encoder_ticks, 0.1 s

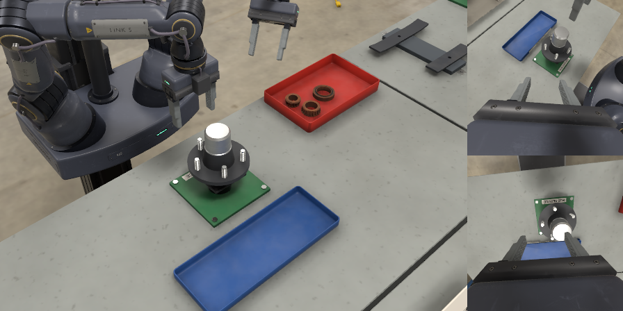R joints -20 33 27 73 -28 91 48, 446 -6 260, 1 0 -100, 0 100 0, 78. L joints -65 -23 -59 104 -7 66 125, 392 251 271, 34 -54 -77, -85 -53 0, 58. Torso joints 494. Base. Camera 1170 -498 994, -55 45 -70, 64 76 -1
1817,2422,2351,2881,1724,3087,2591,78,1304,1790,1373,3236,1965,2795,3465,58,494,0,0,2048

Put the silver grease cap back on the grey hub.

1882,2332,2359,2974,1748,3071,2551,78,1304,1791,1372,3236,1965,2794,3464,58,495,0,0,2048
